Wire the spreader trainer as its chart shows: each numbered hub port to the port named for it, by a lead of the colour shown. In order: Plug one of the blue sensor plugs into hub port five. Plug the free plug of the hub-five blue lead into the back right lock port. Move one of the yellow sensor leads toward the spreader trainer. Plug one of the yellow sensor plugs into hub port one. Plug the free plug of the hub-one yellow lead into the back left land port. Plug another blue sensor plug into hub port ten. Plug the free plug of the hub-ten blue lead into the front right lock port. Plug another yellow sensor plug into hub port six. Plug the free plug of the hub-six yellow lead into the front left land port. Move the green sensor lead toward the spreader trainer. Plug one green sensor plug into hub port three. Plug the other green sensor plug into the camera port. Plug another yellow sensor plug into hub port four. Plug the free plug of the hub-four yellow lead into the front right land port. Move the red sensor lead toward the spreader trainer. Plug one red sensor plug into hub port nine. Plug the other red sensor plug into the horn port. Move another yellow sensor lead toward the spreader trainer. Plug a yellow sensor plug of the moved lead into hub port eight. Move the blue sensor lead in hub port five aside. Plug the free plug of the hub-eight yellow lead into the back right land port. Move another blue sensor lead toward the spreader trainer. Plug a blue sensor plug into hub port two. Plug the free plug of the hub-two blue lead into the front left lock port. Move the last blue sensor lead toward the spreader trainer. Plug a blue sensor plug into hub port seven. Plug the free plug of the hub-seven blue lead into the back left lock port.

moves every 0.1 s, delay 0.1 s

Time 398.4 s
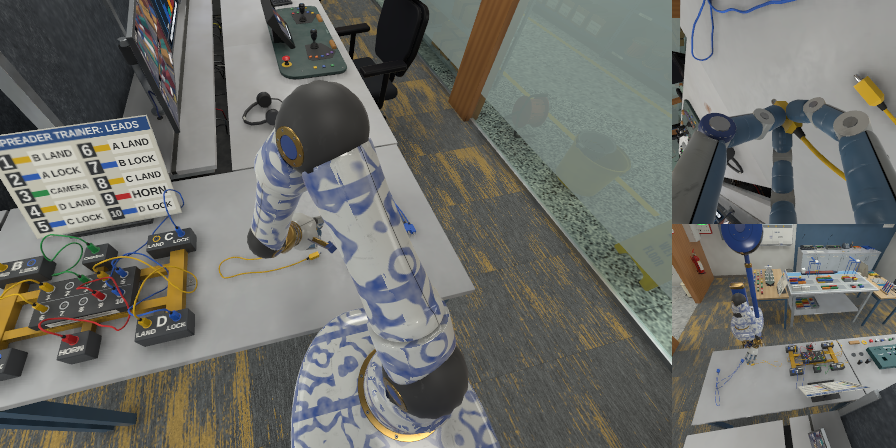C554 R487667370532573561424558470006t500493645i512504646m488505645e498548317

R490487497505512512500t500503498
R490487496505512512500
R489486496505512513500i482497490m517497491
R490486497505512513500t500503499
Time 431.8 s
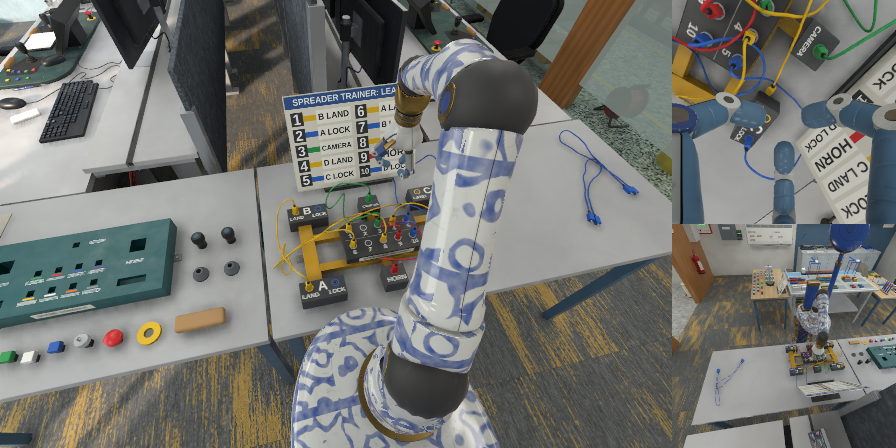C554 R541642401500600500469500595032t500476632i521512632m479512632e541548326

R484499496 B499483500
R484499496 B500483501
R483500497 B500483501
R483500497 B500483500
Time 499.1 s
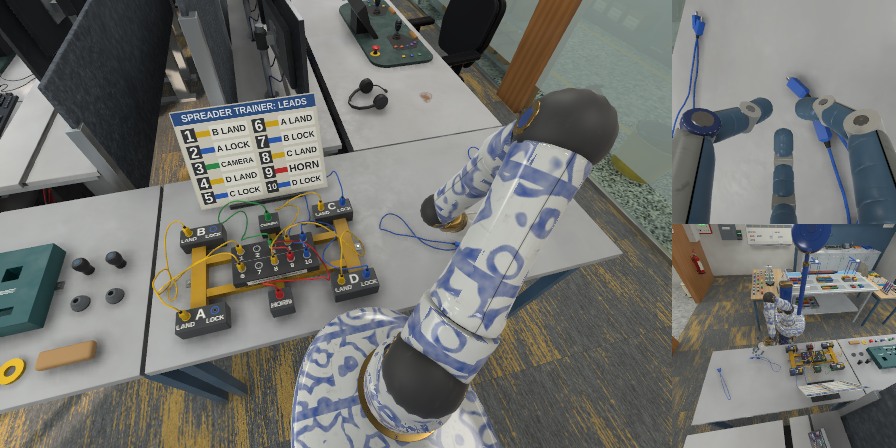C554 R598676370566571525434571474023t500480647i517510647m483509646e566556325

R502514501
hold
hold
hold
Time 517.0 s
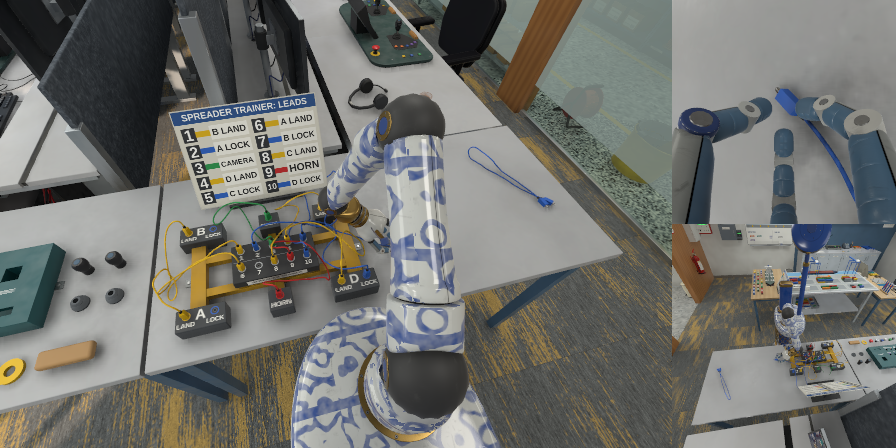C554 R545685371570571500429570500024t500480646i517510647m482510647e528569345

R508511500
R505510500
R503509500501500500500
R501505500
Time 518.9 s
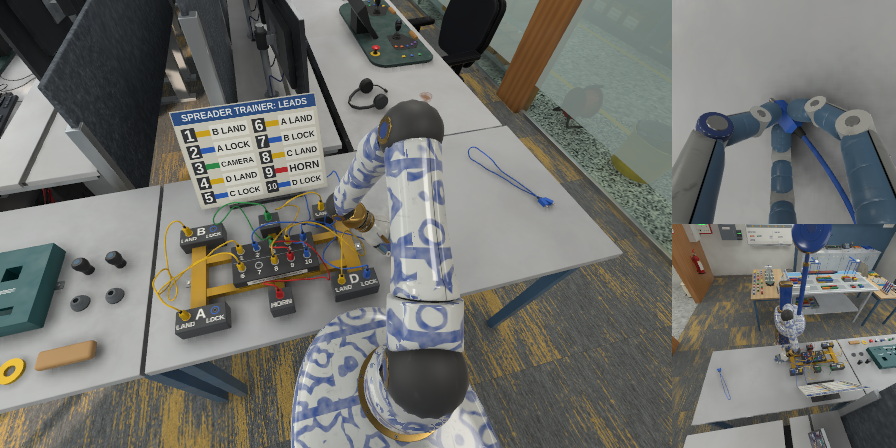C554 R548690371571571500429571501008t500489646i512504646m488504646e529572347

R500500500
R500493500m516494491
R500485500t500508496i484494491
R500480500t500505498i483494491m517494491
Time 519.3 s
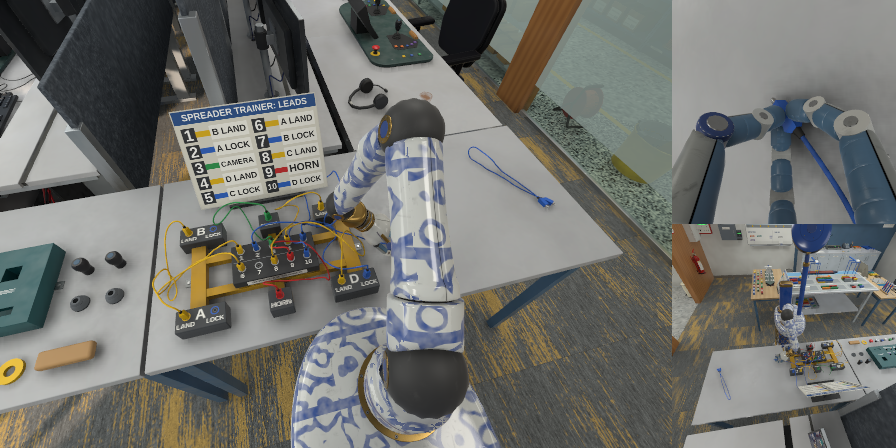C554 R548688371570571500429570500006t500492644i512504646m488503646e529572346

R500479499e506486492
R500480500
R501482500i483495491m517495490
R500490500
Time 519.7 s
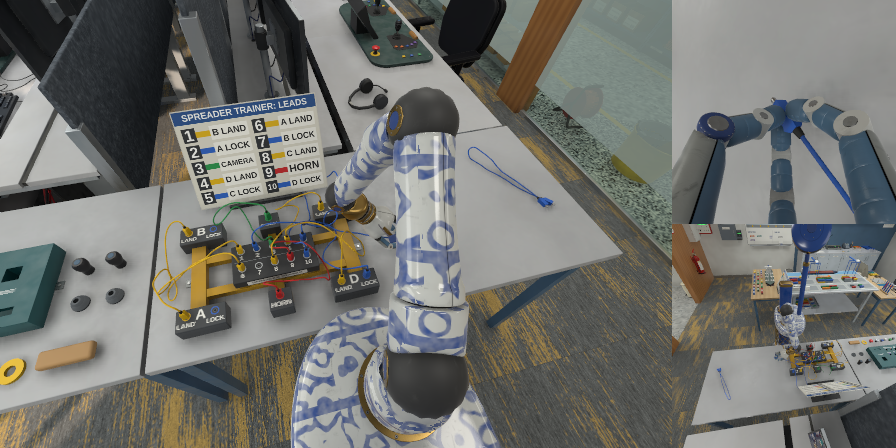C554 R548680371570571500429570500006t500492644i512504646m488503646e531565342

hold
hold
hold
R495487499500500503500
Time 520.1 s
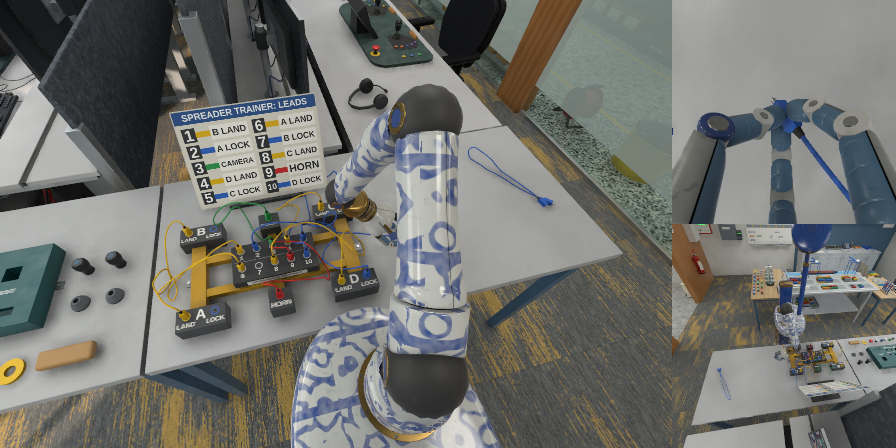C554 R548678371570571500429570501006t500492644i512504646m489504646e531563341

R489472499500500506500
R485459499500501508500
R482453499499501510500i482496491m518496491
R479450499499501511500
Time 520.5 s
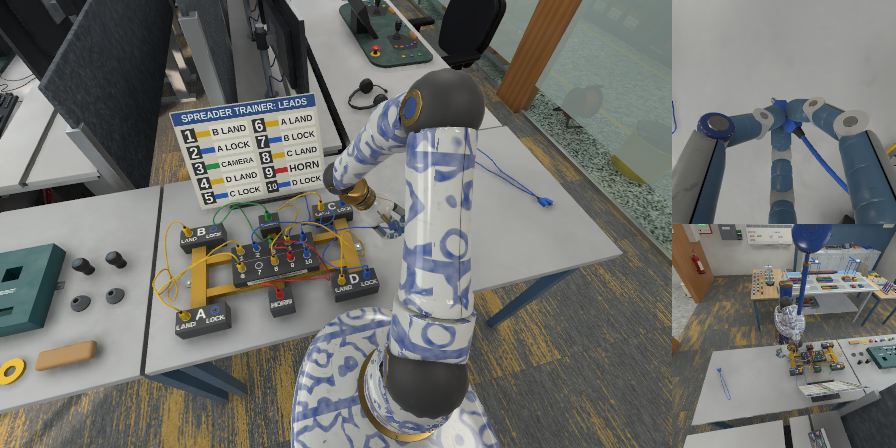C554 R543666371563577500423563501006t500492644i512504646m489504646e533554334

R476451499499500511500
R473453499499499511500t500504498
R470455500498498511500m518495490
R467457500498498510500t500503498i482496490
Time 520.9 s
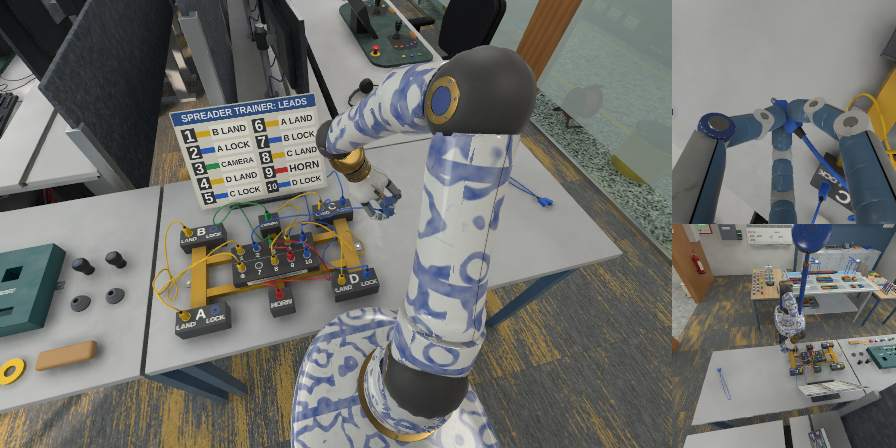C554 R532645370550587500413550499005t500493644i512504646m489504646e535541318

R465459500498497510500e500490482
R463461501498496509500m518496490
R462462501498496509500t500503499
R460463501498495509500m519496490
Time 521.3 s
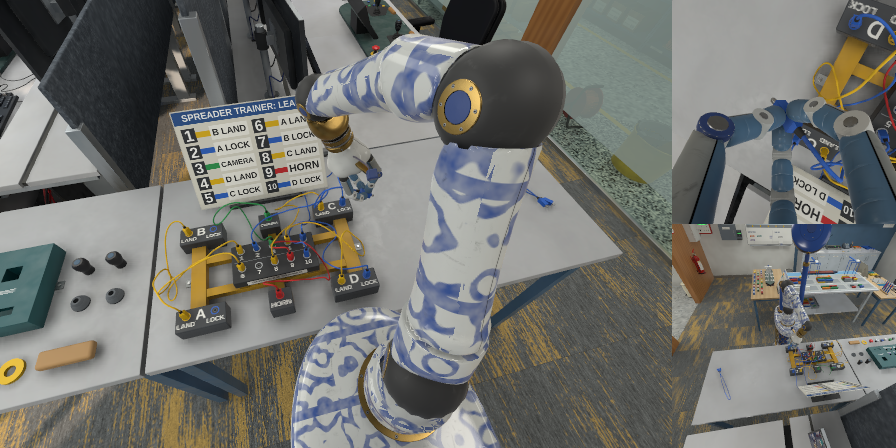C554 R516628370538593501408538494006t500493644i512504646m489504646e534536310

R459464501498495509500
R458465500498495509500i481497490
R458467499499495509500
R456469496499495510500
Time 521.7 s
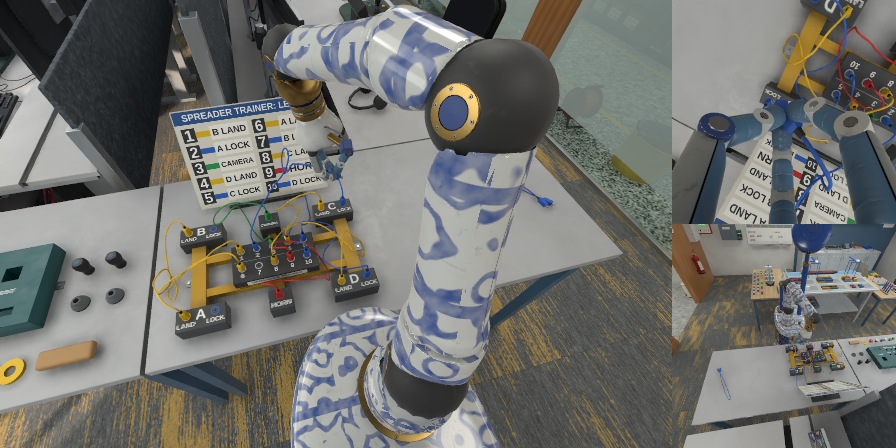C554 R498613371525597501404525486006t500493644i512505646m489504646e531535307

R455472494499495510500t500502499m519496489
R454475491499496510500
R453478488498497510500i481496490
R453482485498498510500
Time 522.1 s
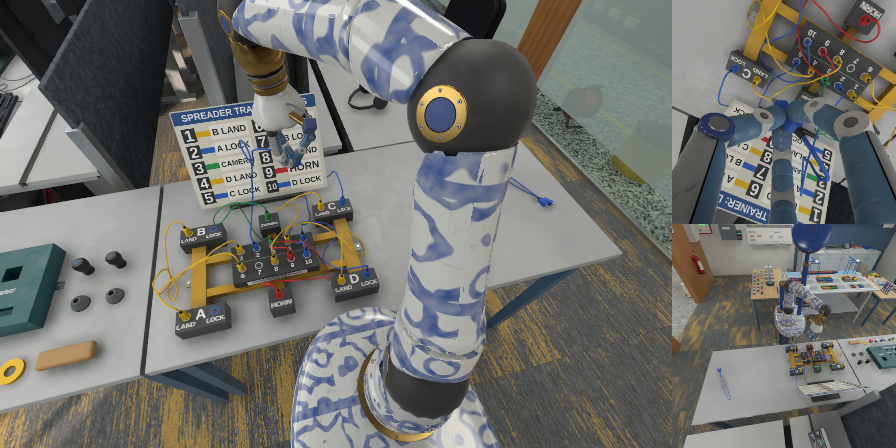C554 R478601367511599501403512479006t500493644i512505646m489504646e528535308

R453486483498499510500e492504507
R452489480498499511500m520496489e492504506
R453492479498499511500t500501499
R453495476498500511500
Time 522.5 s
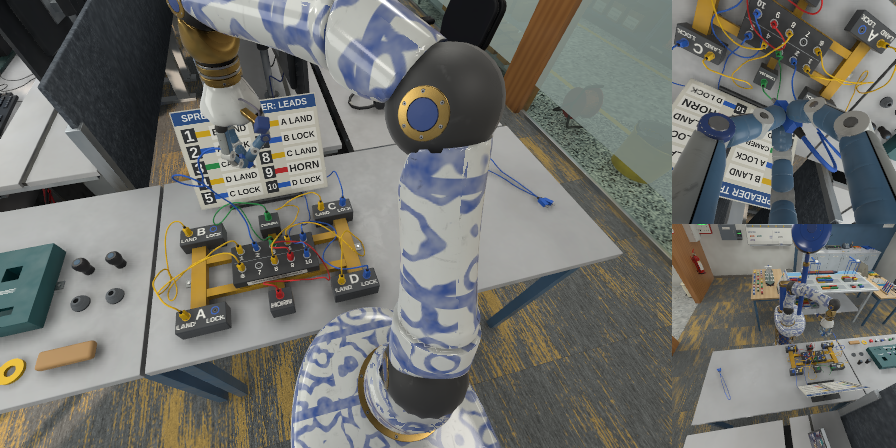C554 R457595360497600499403497477006t500493644i512505646m489504646e523537311

R453498474497500511500
R455502473497500511500t500501500
R456505472498500511500
R457509470498500512500
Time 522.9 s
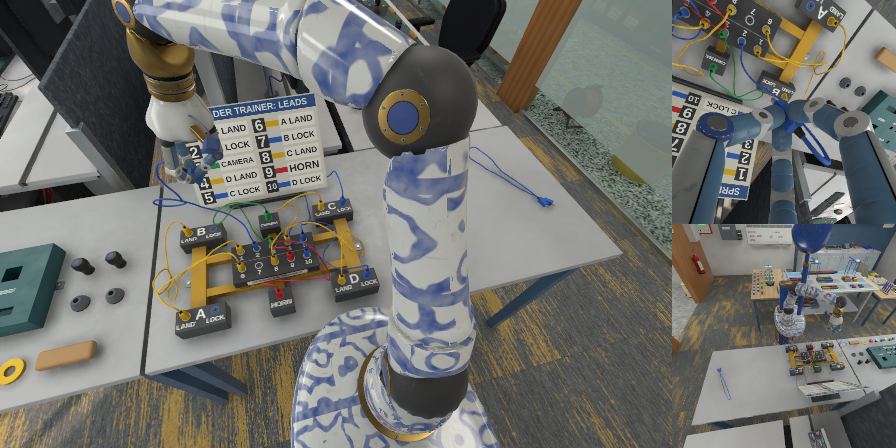C554 R436595348482598495404481477006t500492644i512505646m489504646e519538311

R458511469497500512500
R460515468497500511500
R462519467497500511500
R464521466497501512500i480496489e496502502
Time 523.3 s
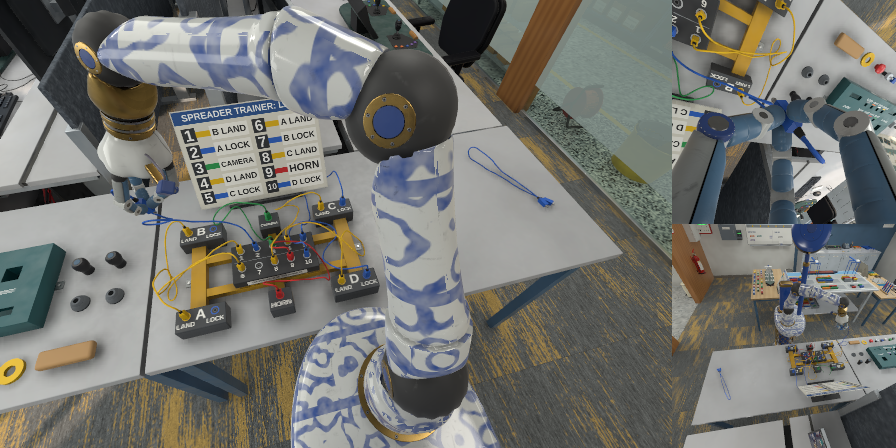C554 R418600335467594492409466478006t500492645i512505646m489504646e515539311

R467523466498501512500
R468526466498500511500
R472529467497500511500
R486536474497499511500
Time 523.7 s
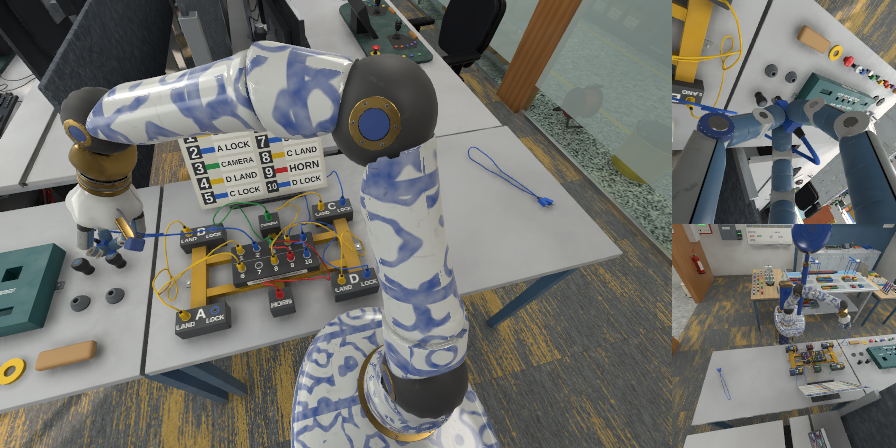C554 R403611320453587488415451480006t500492645i512505646m489504646e511540312

R503543482498498511500
R521543494499498508500
R534540504499497505500
R541537510499497503500
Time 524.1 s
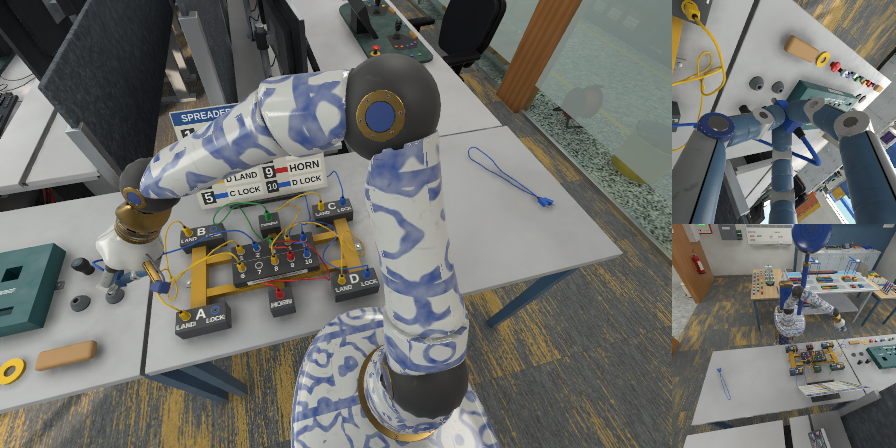C554 R406628314442580485422440479006t500492645i512505646m489504646e513542316

R541536512499497502500
R539536511499497502500
R535536510500497502500
R527537508500498501500
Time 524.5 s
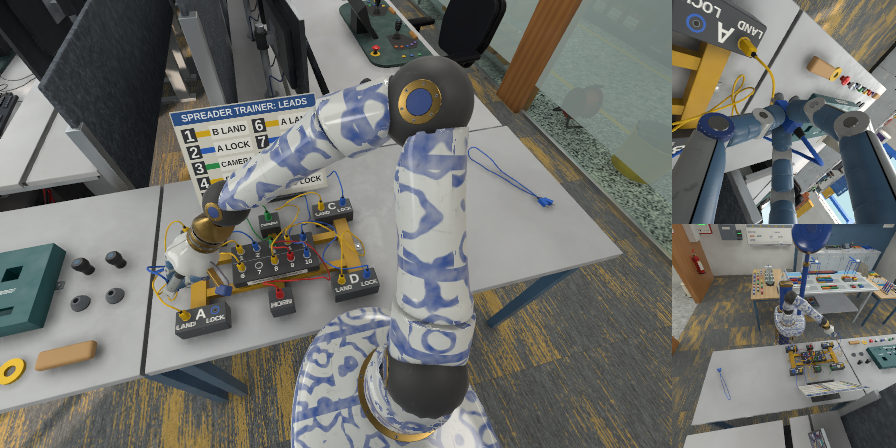C554 R422644318440578481426437477006t500492645i512505646m489504646e525547326

R518538504
R509537502
R504534501
R501531500
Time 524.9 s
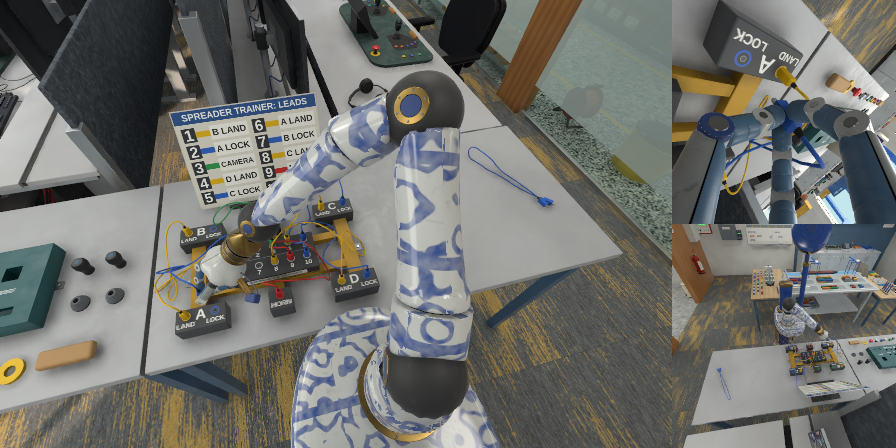C554 R429659320439577480427436476006t500492645i512505646m489504646e527556335

R500526500
R500515500
R501505500
hold
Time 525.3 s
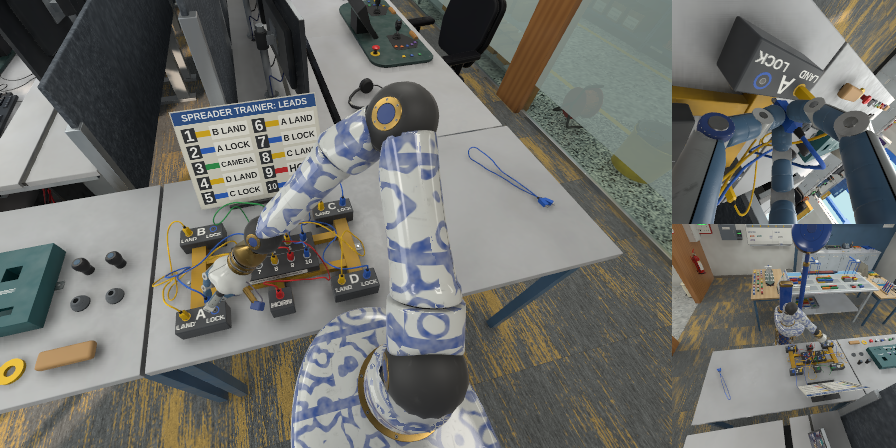C554 R429669320440577480427436476006t500492645i512505646m489504646e522561339

hold
hold
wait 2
R499499500
hold
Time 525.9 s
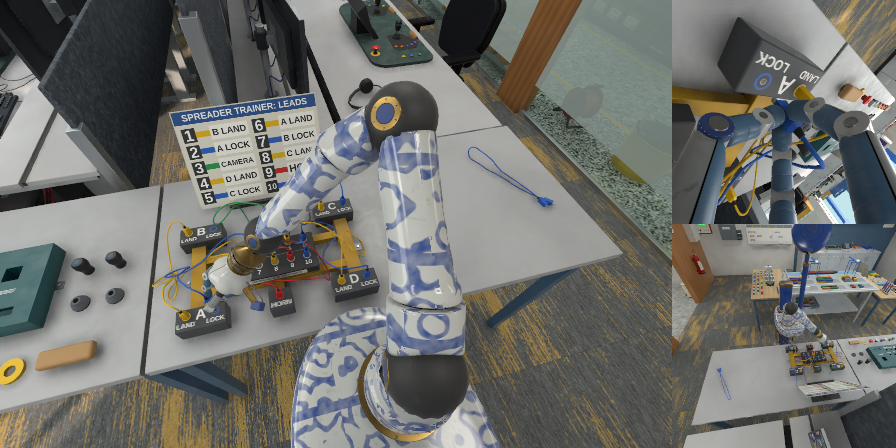C554 R429668320440577480427437476006t500492645i512505646m489504646e522561339

hold
hold
R501503499500500501500
R501507498501500502500
R501509498501501502500
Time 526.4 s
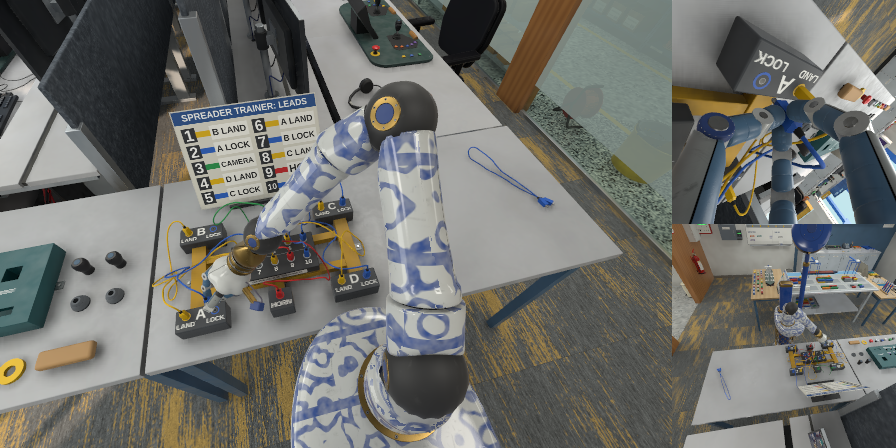C554 R429669320439577480427436476006t500492645i512505646m489504646e522561339

R500509499
R500508499
R500507499
R500506499
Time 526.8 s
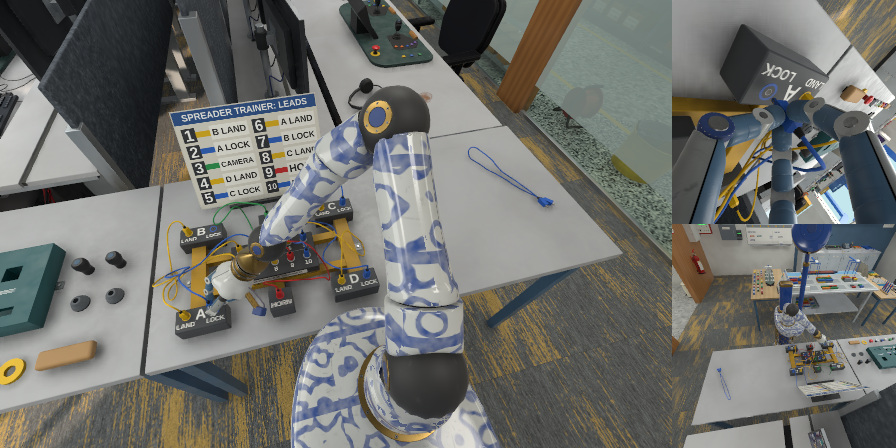C554 R429673319438576481428435476006t500492645i512505646m489504646e520564341

R500506500
R500506501
R500505500
R500504500m521497489
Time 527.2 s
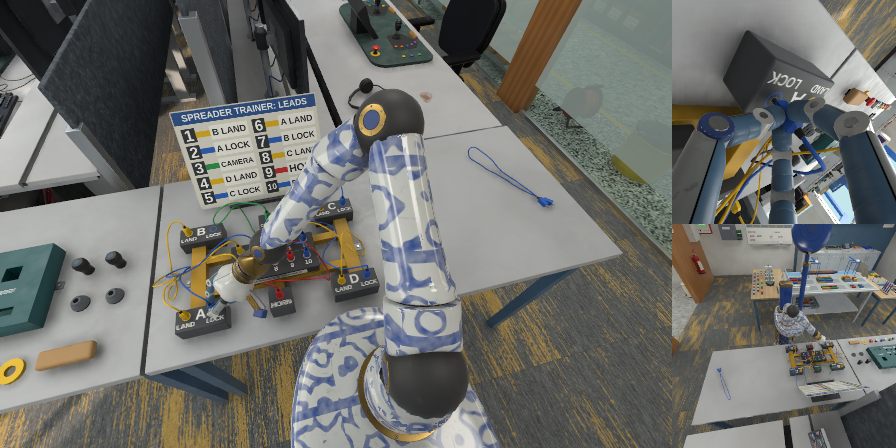C554 R429675319438576481428435476006t500492644i512505646m489504646e519565342

R500503500500500500500
hold
hold
R499504499t500505497i473491481m528492481
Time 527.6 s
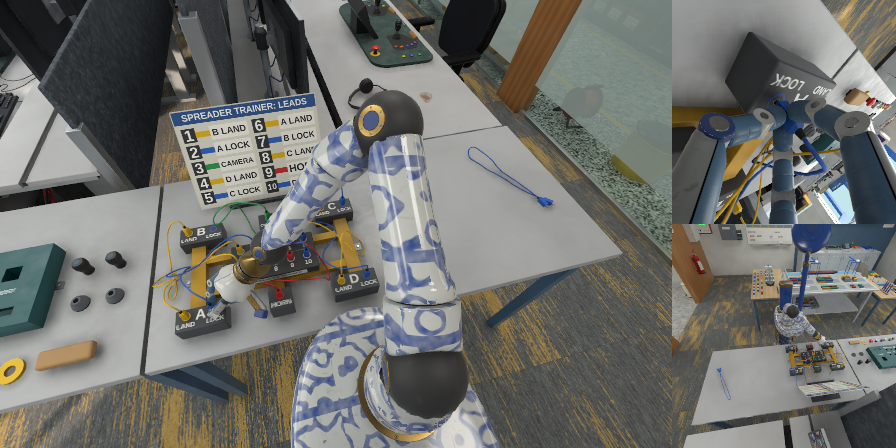C554 R429676319437576482428435476006t500493644i512506646m489505646e519566342

R499506499t500507496i471490479m529491479
R499507500t500506497i472491481m528491481
R499508500
R499509500t500504498m529491481
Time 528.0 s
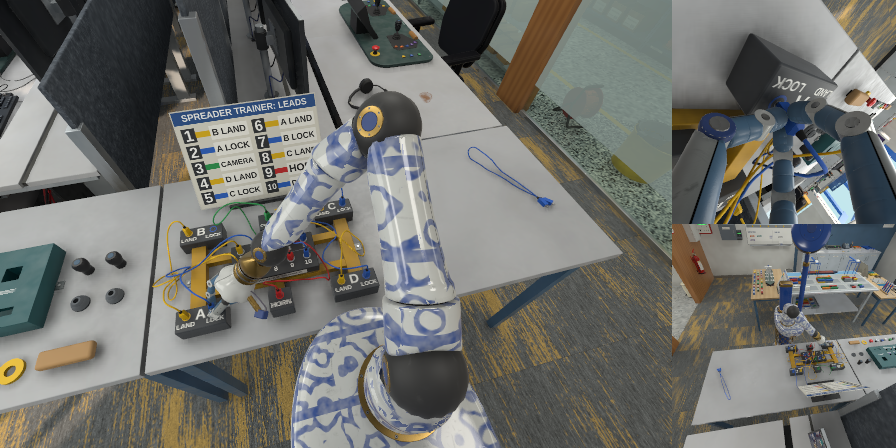C554 R429677319437576482428435476004t500495643i511506645m489505646e518567343

R499508500
Rt500511493i477487485m524487484
hold
hold
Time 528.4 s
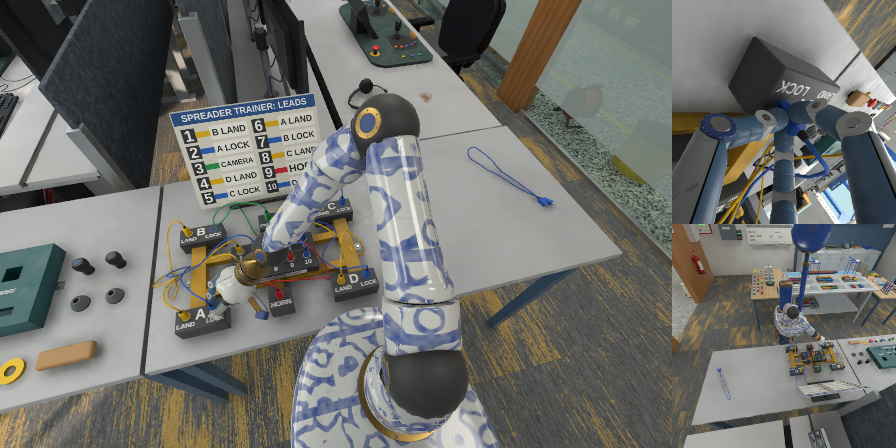C554 R429678319437575482429434475004t500496643i512506645m489506646e518568343

R498504500
R498501500
R498499500t500509494
R499497500
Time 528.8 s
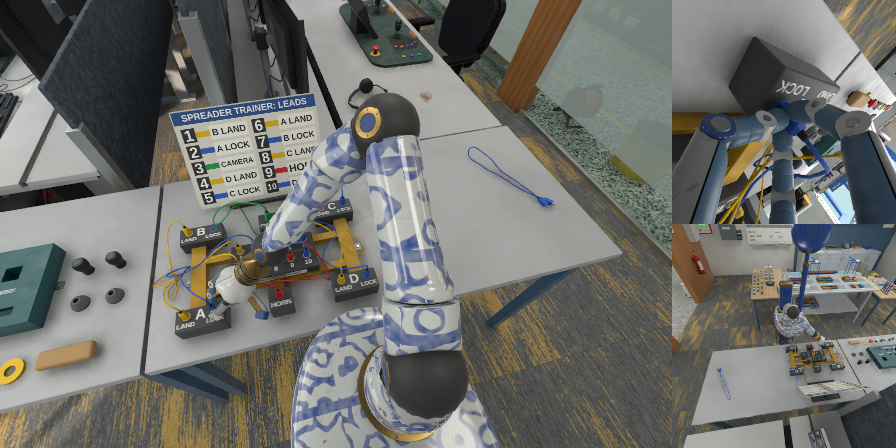C554 R429677319437576481428435476004t500496642i512505645m489505646e518567343

hold
Rt500511493i476490484m524491484
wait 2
Rt500506496i487495493m513495493
Rt500499500i499500500m500499500
Ri501500500m499500500
Rt500499500i501501500m499501500
Rt500498500i501501500m499502500
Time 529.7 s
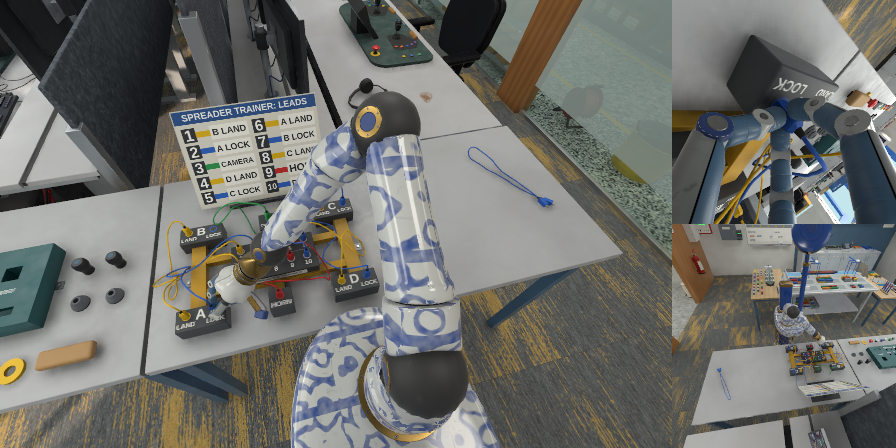C554 R429677319438576482428435476008t500493643i514504646m487503647e518566342

Rt500497500i501502500m498502500
Rt500491502i504504500m496504500
Rt500491503i503505500m496504500
Rt500493502m498504500
Rt500496501i500502500
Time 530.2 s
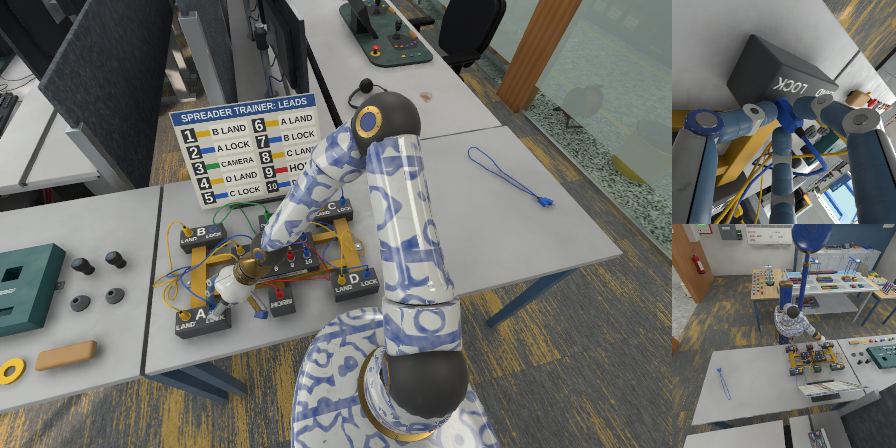C554 R429677319438576482428435476019t500485645i517508646m483508646e518567342

R503497500t500495502
R507491502t500495502
R511486504t500496502
R513484504t500499500
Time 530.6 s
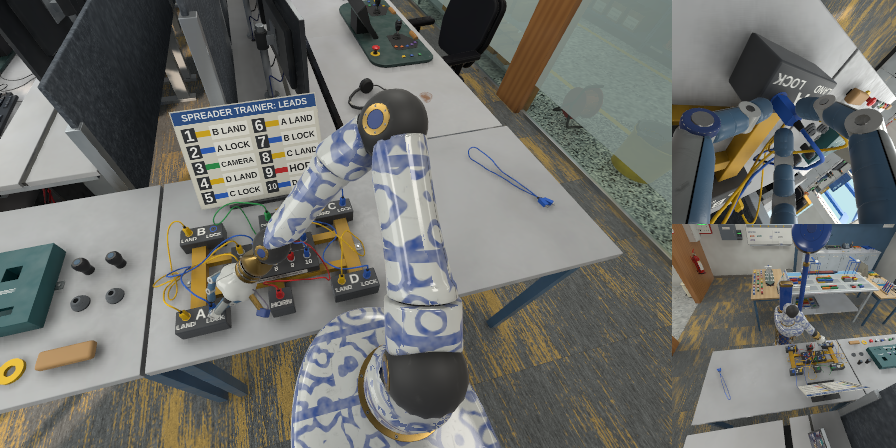C554 R431674320438576482428435476024t500480647i517510646m483509646e520565342

R512478504t500501500
R510468504500500501500
R509459503
R508453503
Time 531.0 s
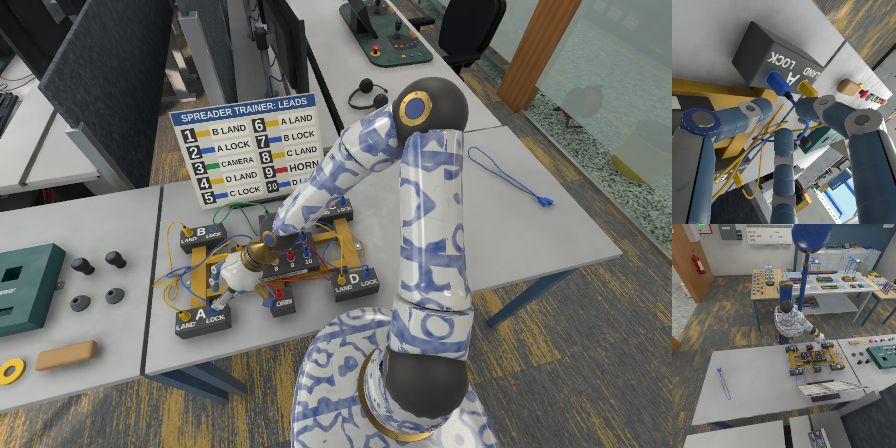C554 R436663321437576482428435476023t500480647i517510646m483509646e531559338

R507452502
R506455502
R505462502
R503470501
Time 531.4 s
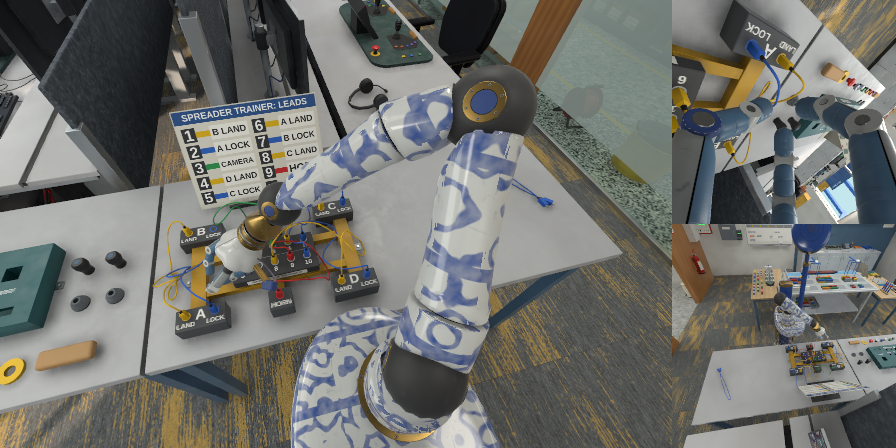C554 R439644322437576483428435475023t500480647i517510646m483509646e544551329

R502481501
R500492501
hold
hold
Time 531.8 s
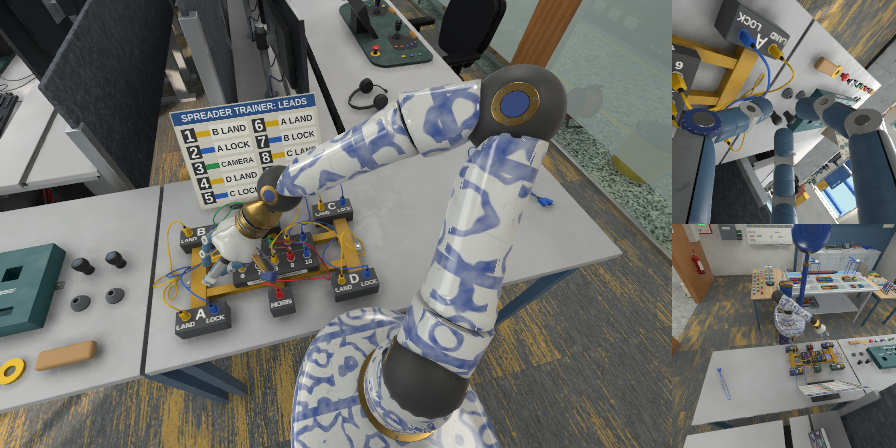C554 R440637323437576482428435476023t500480647i517510646m483509646e549549325

R500499499
hold
R500500500
Rt500497501i503502501m497502501
Rt500482505i515509505m484509505
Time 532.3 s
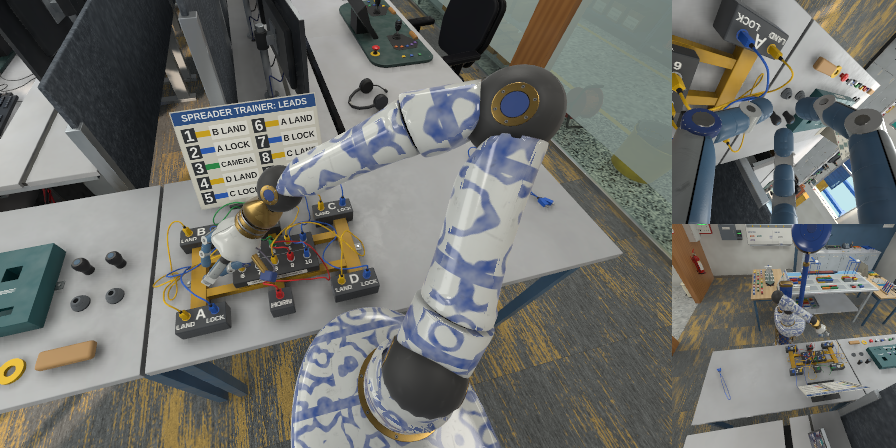C554 R440637323437576482428435476023t500480647i517510646m483509646e549549326

Rt500460505i535520505m465520505
Rt500449500i546526500m455526500
Rt500459495i539523495m461523495
Rt500475494
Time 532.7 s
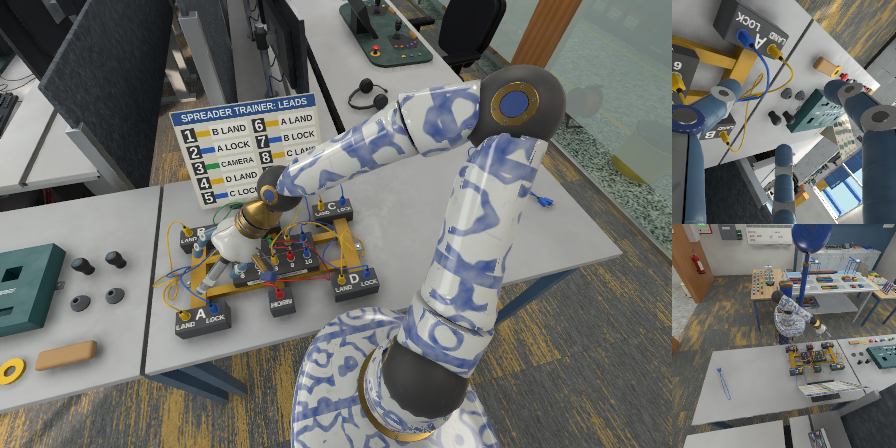C554 R440637323437576482428435476096t500443652i548527652m453527652e549549326

Rt500488496
hold
hold
R501500501t500502500i500499500m500499500
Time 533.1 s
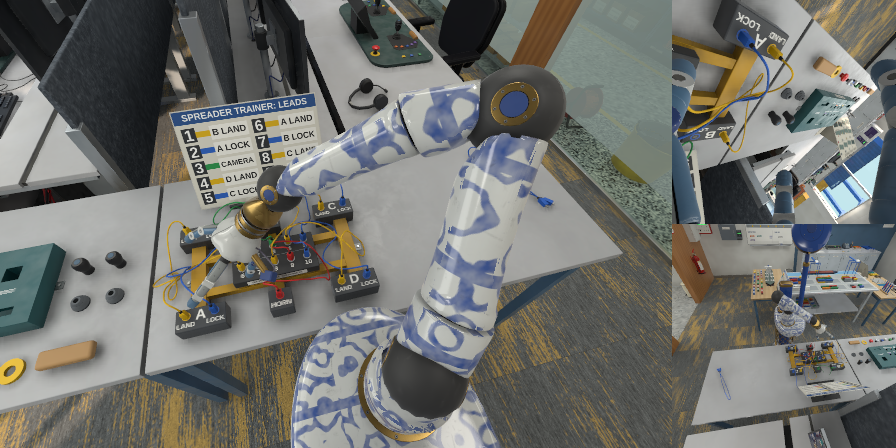C554 R440637323437576482428435476142t500417646i571541647m430541647e549549326

R506500506499502498500t500513501i495497500m505497500
R512500512498505497500t500514501i490494500m510494500
R518501518497507495500t500511500i490495500m510495500
R524501523495509494500t500506499i491495499m509495499
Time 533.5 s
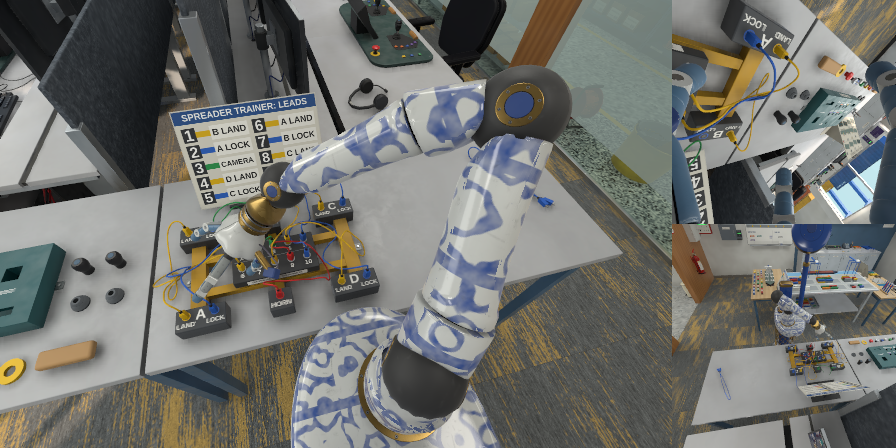C554 R442637325438577483426436479132t500428647i565537647m435537647e551549325

R530501529494512493500t500505500i491495500m509495500
R535502534494514491500t500504500i490494500m510494500
R537503537494515490500t500505500i490494500m510494500
R538502538494515491500t500507500i490494500m510494500
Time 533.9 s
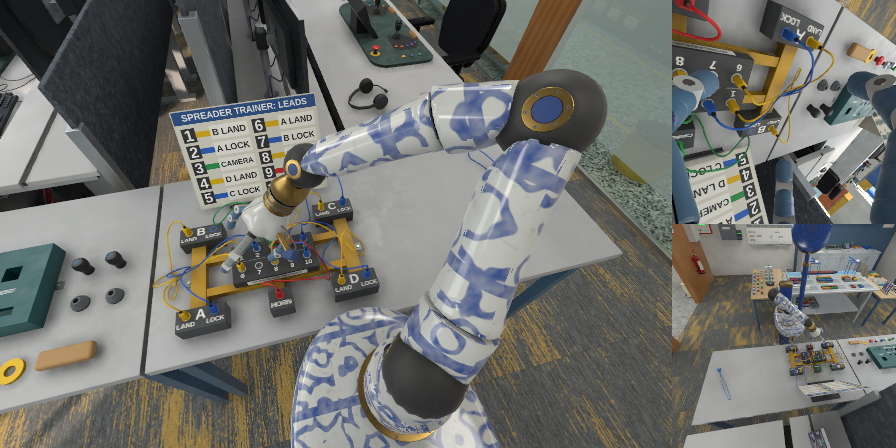C554 R455638337444582486418443498109t500435647i553531647m447531647e556547320

R538502538495516491500t500508500i490494500m510494500
R538503538495517491500t500508500i490494498m510494498
R537503538496517491500t500508500i490494494m510494494
R538502538496517491500t500508500i490494490m510494490
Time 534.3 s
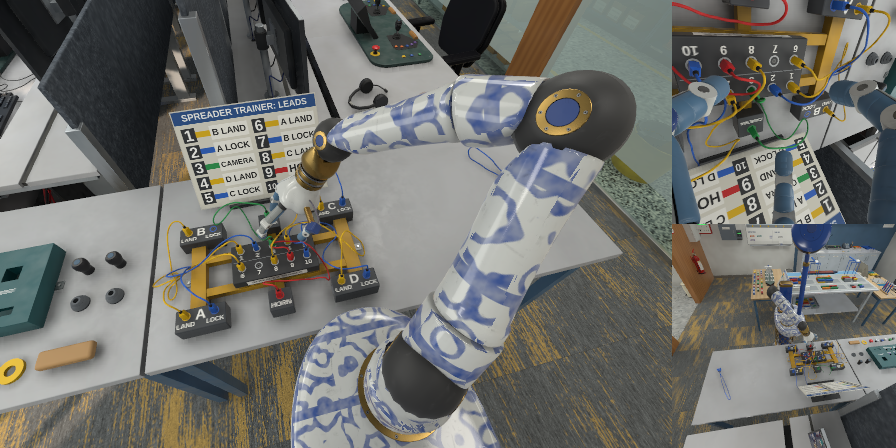C554 R472639354452587491414455522084t500444647i541524646m459523646e559546317

R539502538496517491500t500508500i489494488m511494488
R538503538497517492500t500511495i490494492m510494492
R538503539498518492500t500512491i490494496m510495496
R538502538498518492500t500511489i491495499m509495499
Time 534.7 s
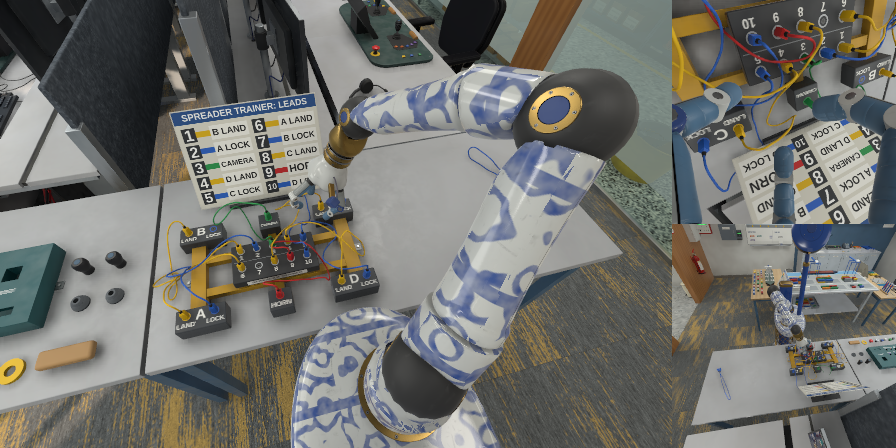C554 R489640370461592497418467546056t500455646i527516634m473516634e558545316

R538502538498518492500t500512490i495497499m505497499
R538503539498518493500t500510494i495498499m504497499
R538503539499518493500t500508498
R538503538500519493500t500505499i498499500m502499500e499509513
